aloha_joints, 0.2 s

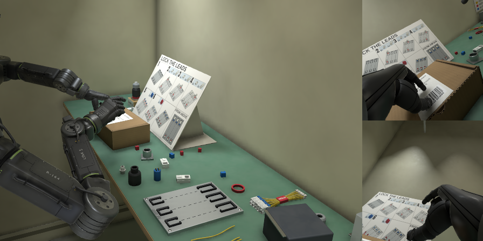R joints 50 28 -72 130 -35 -63 99, 483 55 175, 72 60 -35, 51 -11 85, 40, tips 12 3 105, 13 75 106, 6 36 63, -8 34 56, -18 32 50. L joints 89 80 -94 129 53 -38 59, 496 231 89, 24 -30 -92, -94 16 -30, 9, tips 12 -24 104, 13 -55 106, 6 -37 63, -8 -34 56, -18 -32 50. Torso joints 584. Base. Camera 130 -1075 593, 43 83 -36, 89 -45 3
[1.554, 1.404, -1.637, 2.248, 0.923, -0.663, 1.032, 0.11, 0.012, -0.024, 0.104, 0.013, -0.055, 0.106, 0.006, -0.037, 0.063, -0.008, -0.034, 0.056, -0.018, -0.032, 0.050, 0.869, 0.492, -1.252, 2.272, -0.618, -1.105, 1.721, 0.50, 0.012, 0.003, 0.105, 0.013, 0.075, 0.106, 0.006, 0.036, 0.063, -0.008, 0.034, 0.056, -0.018, 0.032, 0.050, 0.584, 0.000, 0.000, 0.000]

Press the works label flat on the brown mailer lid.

[1.550, 1.402, -1.639, 2.245, 0.914, -0.659, 1.038, 0.15, 0.013, -0.022, 0.105, 0.013, -0.055, 0.106, 0.005, -0.037, 0.062, -0.008, -0.034, 0.056, -0.018, -0.032, 0.050, 0.870, 0.493, -1.252, 2.272, -0.617, -1.104, 1.722, 0.50, 0.013, 0.003, 0.105, 0.013, 0.075, 0.106, 0.006, 0.036, 0.063, -0.008, 0.034, 0.055, -0.018, 0.033, 0.049, 0.584, 0.000, 0.000, 0.000]
